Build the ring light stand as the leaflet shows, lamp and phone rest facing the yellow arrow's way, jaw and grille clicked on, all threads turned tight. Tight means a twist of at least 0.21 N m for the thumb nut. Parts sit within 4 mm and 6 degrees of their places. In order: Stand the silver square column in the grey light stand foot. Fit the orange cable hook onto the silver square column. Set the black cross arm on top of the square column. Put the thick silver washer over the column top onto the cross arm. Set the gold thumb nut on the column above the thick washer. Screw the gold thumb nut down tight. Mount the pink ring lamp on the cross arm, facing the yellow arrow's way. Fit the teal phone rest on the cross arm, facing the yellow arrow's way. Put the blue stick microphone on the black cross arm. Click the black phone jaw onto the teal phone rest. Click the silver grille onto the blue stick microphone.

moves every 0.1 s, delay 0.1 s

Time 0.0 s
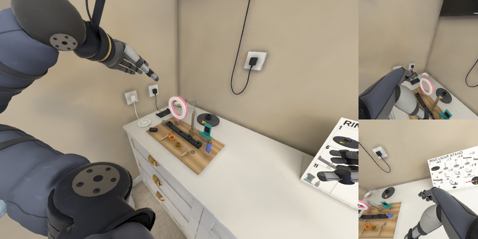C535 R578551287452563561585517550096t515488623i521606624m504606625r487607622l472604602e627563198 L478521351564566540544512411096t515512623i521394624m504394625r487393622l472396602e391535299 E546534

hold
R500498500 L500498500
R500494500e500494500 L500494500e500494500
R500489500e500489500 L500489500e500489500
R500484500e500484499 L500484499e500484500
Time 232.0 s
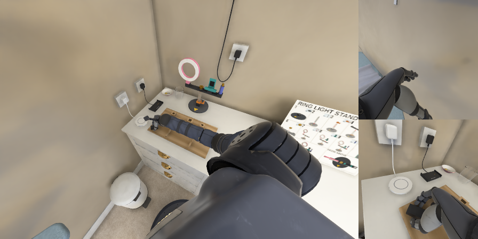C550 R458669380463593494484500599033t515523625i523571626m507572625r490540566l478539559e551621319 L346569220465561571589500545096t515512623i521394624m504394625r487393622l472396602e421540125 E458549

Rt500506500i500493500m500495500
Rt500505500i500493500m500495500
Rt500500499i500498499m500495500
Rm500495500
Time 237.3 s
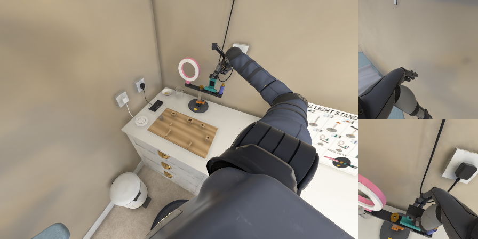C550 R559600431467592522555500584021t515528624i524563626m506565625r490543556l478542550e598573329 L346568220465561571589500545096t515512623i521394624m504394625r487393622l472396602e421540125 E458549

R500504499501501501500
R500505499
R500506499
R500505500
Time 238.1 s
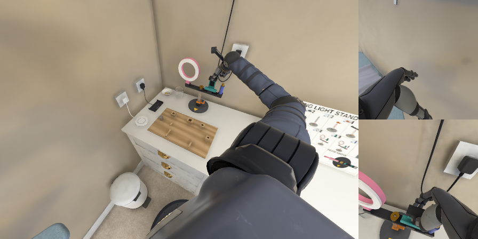C550 R559604431466591523555499583021t515528624i524563626m506565625r490543556l478542550e598576328 L346568220465561571589500545096t515512623i521394624m504394625r487393622l472396602e421540125 E458549

R500505500
hold
Rt503520494i497487496m500493497
Rt503522493i497486495m500491497
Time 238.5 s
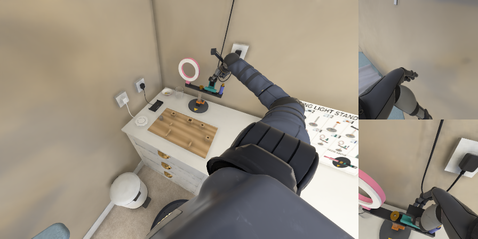C550 R559606432466591523555499583021t515528624i524563626m506565625r490543556l478542550e598576328 L346568220465561571589500545096t515512623i521394624m504394625r487393622l472396602e421540125 E458549

Rt504524492i497485495m500490496
R500503500i498485495
R500504500m499491497
R500505500t503524492
R500506500
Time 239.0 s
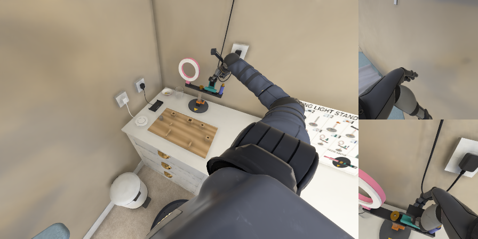C550 R559606432466591524555499583020t515528624i523563626m507564625r490543556l478542550e598577328 L346568220465561571589500545096t515512623i521394624m504394625r487393622l472396602e421540125 E458549

R500508500
R500509501
R500510501
R500512501
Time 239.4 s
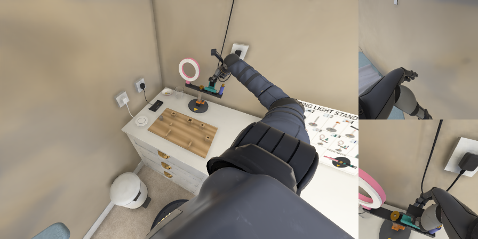C550 R559606432466591524555499583020t515528624i524563626m506564625r490543556l478542550e598577328 L346569220465561571589500545096t515512623i521394624m504394625r487393622l472396602e421540126 E458549

R500513501
R500514501
R500515501
R500516501
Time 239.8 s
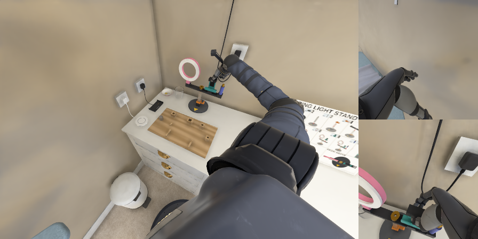C550 R559606432466591525555498583020t515528624i524563626m506564625r490543556l478542550e598577329 L346569220465561571589500545096t515512623i521394624m504394625r487393622l472396602e421540126 E458549

R500517501
R500518501
R499520501
R500503503499500500500
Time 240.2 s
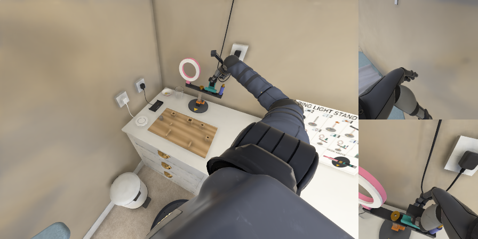C550 R559607432466590525555498583020t516529624i524563626m506564625r490543556l478542550e598578329 L346569220465561571589500545096t515512623i521394624m504394625r487393622l472396602e421540126 E458549

R500501503
hold
hold
hold
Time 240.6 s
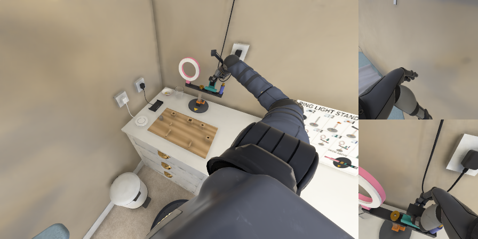C550 R559607431465591524555499583020t516529624i524563626m506565625r490543556l478542550e598578327 L346568220465562570589500545096t515512623i521394624m504394625r487393622l472396602e421540124 E458549

hold
Rt501519494i499488496m500492497
Rt500517495i499489497m500493497
R500500500
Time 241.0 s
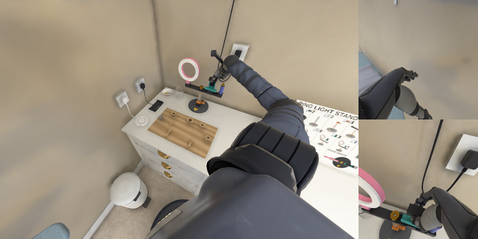C550 R559607432466591524555499583020t516528624i524563626m506565625r490543556l478542550e598578327 L346568220465561571589500545096t515512623i521394624m504394625r487393622l472396602e421540125 E458549

hold
R499500499499500500500t500510497i499494498m500496498
Rt500501500i500499500m500499500
Rt500499500i500501500m500501500
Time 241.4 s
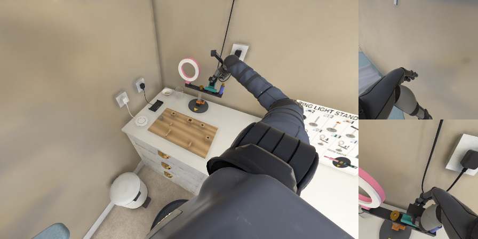C550 R559607431465591524555499583021t515528624i524564626m506565625r490543556l478542550e598578328 L346568220465561571589500545096t515512623i521394624m504394625r487393622l472396602e421540125 E458549

Rt500498500i500503500m500502500
Rt500497500i500504500m500504500
Rt500494500i500509499m500507500r500499502l500499501
Rr500498504l500499503
